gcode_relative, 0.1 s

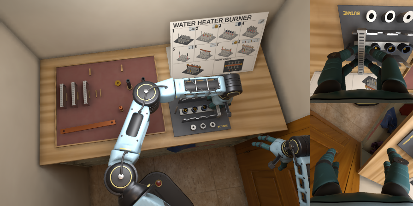R 548 -78 134, 0 0 -100, 0 100 0, 112, tips 19 -66 131, 19 66 131, -19 66 131, -19 -66 131. L 562 212 94, 1 0 -100, -82 57 -1, 7, tips 18 12 129, 19 -12 130, -19 -12 130, -19 11 130. Base. Camera 150 175 1077, 21 22 -95, 73 -68 0

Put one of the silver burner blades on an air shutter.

T2 G91 G1 X-0.3 Y0.0 Z-0.7 A0.0 B0.0 C0.0 S0.0
T2 M100 (thumb) 0.3 19.1 10.1
T2 M100 (index) 0.0 -34.9 22.9
T2 M100 (middle) 0.0 -32.9 20.9
T2 M100 (ring) 0.0 30.1 20.0
